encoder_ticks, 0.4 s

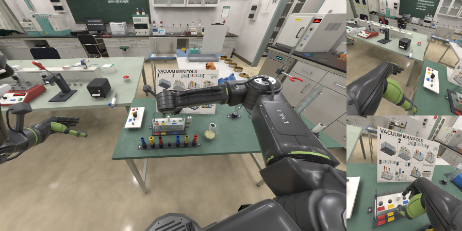R joints 97 34 -101 109 51 -91 135, 550 -144 148, 30 20 -93, 62 -78 3, 16, tips 15 25 124, 16 69 126, 6 44 74, -10 40 66, -22 39 59. L joints 135 -15 147 119 -53 -60 -73, 530 233 199, 31 -64 -71, -90 -44 0, 96, tips 15 12 123, 21 -106 124, 4 -106 125, -13 -107 122, -28 -104 102. Torso joints 378. Base. Head -19 42. Camera 102 -28 553, 70 -24 -67, -32 -95 0
3149,2439,903,3283,2624,1011,3581,16,15,25,124,16,69,126,6,44,74,-10,40,66,-22,39,59,3585,1879,3716,3403,1448,1362,1216,96,15,12,123,21,-106,124,4,-106,125,-13,-107,122,-28,-104,102,378,0,0,2048,1833,2526

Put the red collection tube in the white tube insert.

3149,2496,885,3443,2575,1101,3543,16,16,25,124,15,69,126,6,43,73,-10,41,66,-21,39,59,3589,1878,3716,3403,1444,1364,1221,96,15,12,123,21,-106,124,4,-106,125,-13,-107,122,-28,-104,102,375,0,0,2048,1834,2526
